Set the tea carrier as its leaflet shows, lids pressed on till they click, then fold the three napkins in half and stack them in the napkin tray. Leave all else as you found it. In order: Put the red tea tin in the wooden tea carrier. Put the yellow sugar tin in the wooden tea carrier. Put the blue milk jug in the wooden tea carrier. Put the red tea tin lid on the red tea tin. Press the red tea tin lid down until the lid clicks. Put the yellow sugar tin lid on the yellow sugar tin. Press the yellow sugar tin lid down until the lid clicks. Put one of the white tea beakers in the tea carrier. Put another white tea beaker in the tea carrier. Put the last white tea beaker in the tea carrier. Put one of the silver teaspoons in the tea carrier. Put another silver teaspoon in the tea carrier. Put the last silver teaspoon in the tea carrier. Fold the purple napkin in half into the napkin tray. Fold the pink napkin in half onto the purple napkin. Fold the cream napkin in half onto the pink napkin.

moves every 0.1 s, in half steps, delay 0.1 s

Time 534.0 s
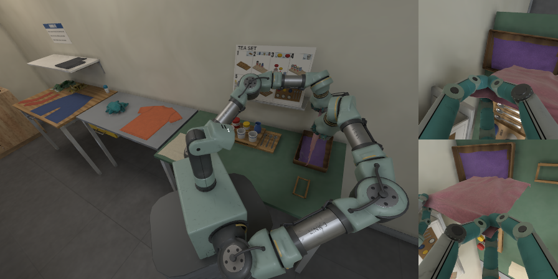C542 R598643407516584551415538464000t500496648i508503648m496508648e580613310 L621647453541584535518530406000t500505648i506497648m492493649e526597439

R515520549513502499500 L530500540532512511500e551542468
R514522551513502499500 L528502543532510512500e549548468
R514522551513502499500 L525504546531512514500
R513522550513504499500 L520510547531512514500
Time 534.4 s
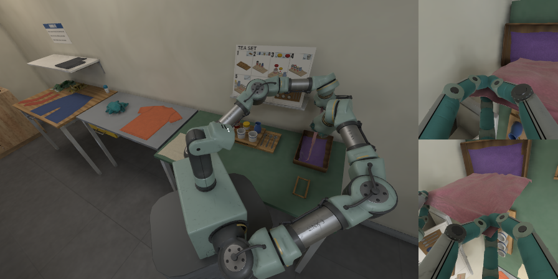C542 R601646416518580558414541469000t500496648i508503648m496508648e580619315 L627647461539579548509548413000t500505648i506497648m492493649e533603435

R509522549513504501500 L516514547529512514500e539552477
R506520545511502500500 L513516544527512513500e533552483
R506518541511502500500e494538538 L507518542523510511500
R505516536509502499500 L505518536522510511500
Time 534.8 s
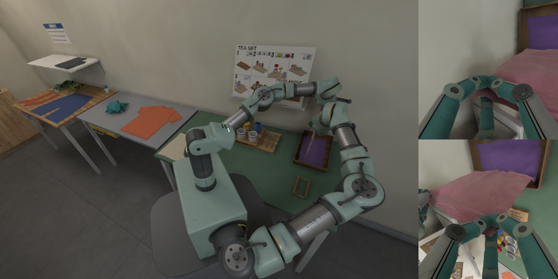C542 R604651425519575563414543473000t500496648i508503648m496508648e579624322 L630649470536573558499563422000t500505648i506497648m493493649e538610431

R502516533509502499500 L504518534519508507500
R502514527 L502516529517508507500
R501512524504500500500 L501512524515506506500
R500508517504500500500 L497510518511504504500
